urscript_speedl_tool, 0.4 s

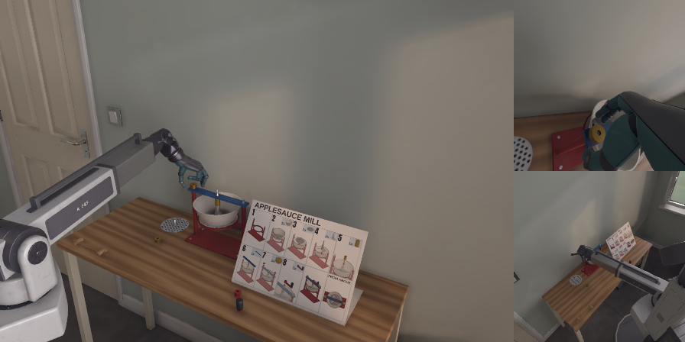R -247 755 1539, 0 100 -1, 97 1 24, 56, tips 15 12 122, 24 83 123, 6 83 123, -8 32 78, -19 32 71. Base. Camera 995, 0 41 91, 100 -1 0

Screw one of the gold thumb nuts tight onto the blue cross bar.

speedl(in_tool([-0.001, -0.001, 0.000, 0.00, 0.00, -1.98]), a=5)
rq_move(101)
set_thumb([0.000, 0.000, 0.000])
set_index([0.000, 0.000, 0.000])
set_middle([0.000, 0.000, 0.000])
set_ring([0.000, 0.000, 0.000])
set_little([0.000, 0.000, 0.000])
set_base([0.000, 0.000, 0.000])
